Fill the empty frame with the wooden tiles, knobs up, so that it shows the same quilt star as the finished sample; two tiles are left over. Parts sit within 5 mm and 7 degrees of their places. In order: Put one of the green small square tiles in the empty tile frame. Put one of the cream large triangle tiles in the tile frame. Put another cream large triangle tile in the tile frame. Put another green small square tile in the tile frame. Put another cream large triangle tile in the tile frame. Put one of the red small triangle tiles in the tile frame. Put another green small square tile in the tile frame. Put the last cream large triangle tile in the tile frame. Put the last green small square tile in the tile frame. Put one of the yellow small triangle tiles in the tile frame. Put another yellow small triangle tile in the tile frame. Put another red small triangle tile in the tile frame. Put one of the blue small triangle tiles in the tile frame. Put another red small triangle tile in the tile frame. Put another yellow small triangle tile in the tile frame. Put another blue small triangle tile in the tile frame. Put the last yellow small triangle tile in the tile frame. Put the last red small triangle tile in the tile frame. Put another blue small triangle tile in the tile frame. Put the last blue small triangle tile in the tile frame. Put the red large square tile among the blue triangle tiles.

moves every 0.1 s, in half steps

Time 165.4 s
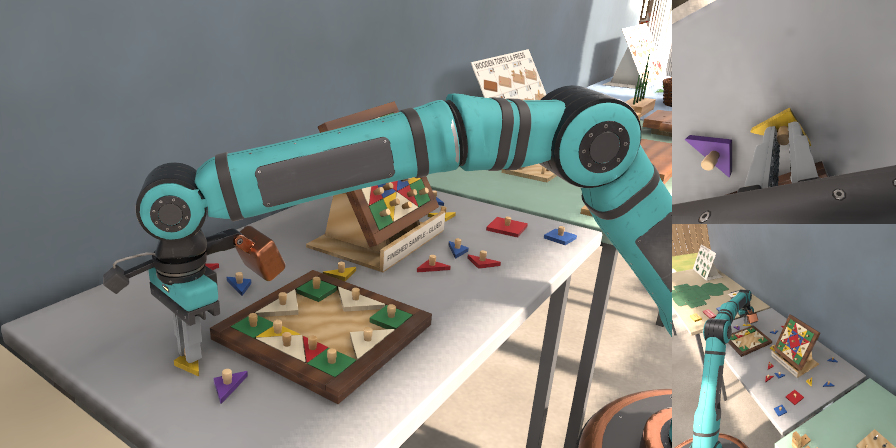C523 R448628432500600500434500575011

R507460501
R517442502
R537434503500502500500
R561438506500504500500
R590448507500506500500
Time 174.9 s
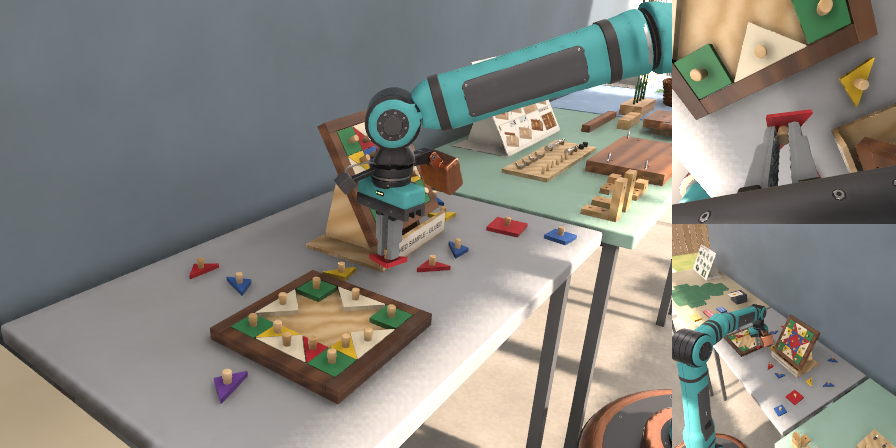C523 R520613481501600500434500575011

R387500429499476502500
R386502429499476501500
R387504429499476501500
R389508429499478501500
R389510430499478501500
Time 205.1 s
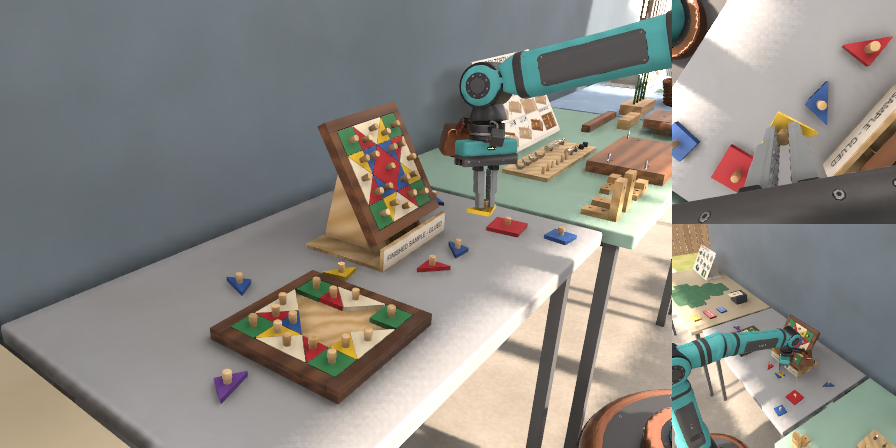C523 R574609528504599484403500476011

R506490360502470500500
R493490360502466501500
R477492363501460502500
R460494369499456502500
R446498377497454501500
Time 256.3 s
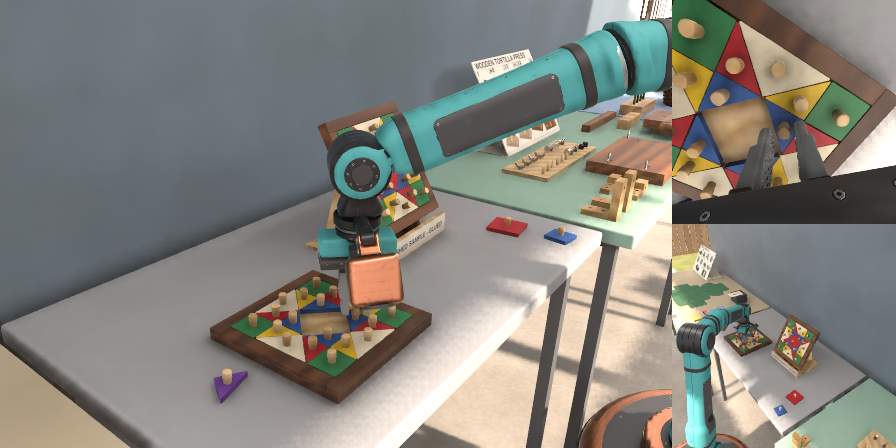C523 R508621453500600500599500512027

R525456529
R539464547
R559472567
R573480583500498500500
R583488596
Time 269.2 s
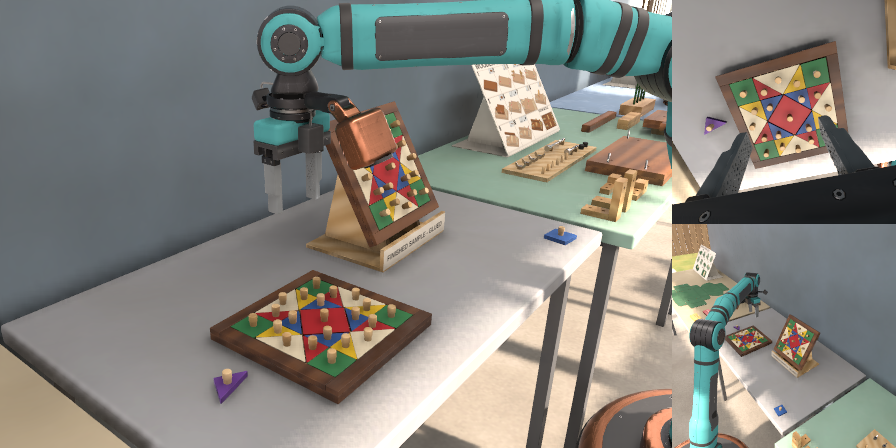C523 R485582461500600500564500577069

hold
hold
hold
hold
hold
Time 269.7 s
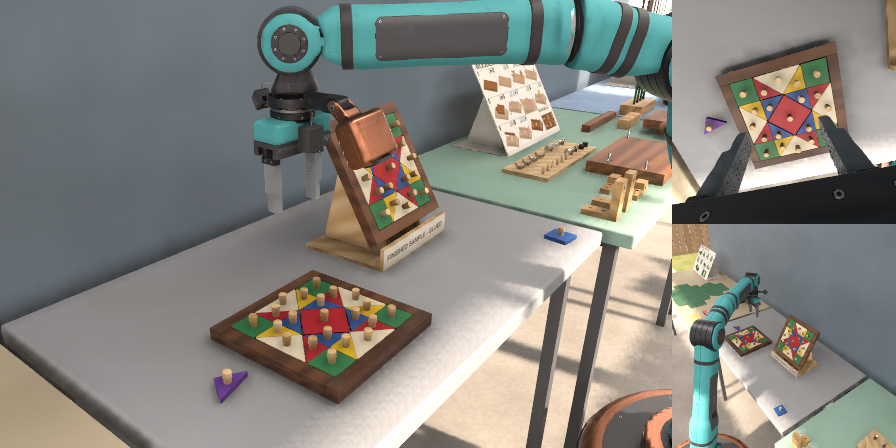C523 R485582461500600500564500577069

hold
hold
hold
hold
hold
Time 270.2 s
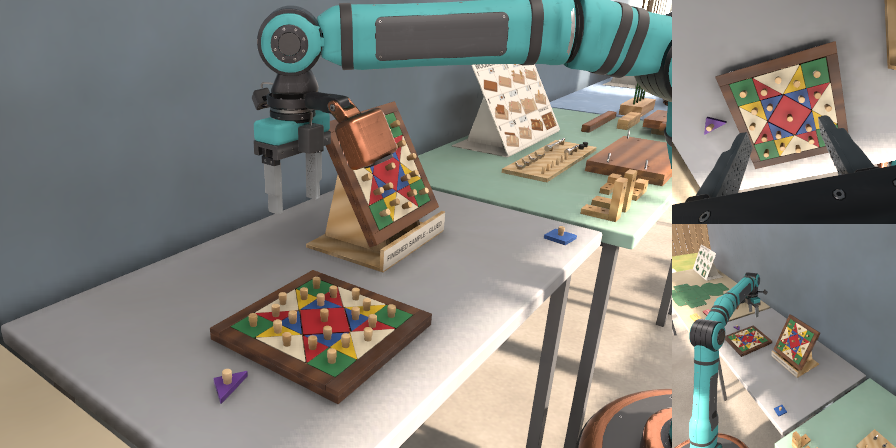C523 R485582461500600500564500577069

done
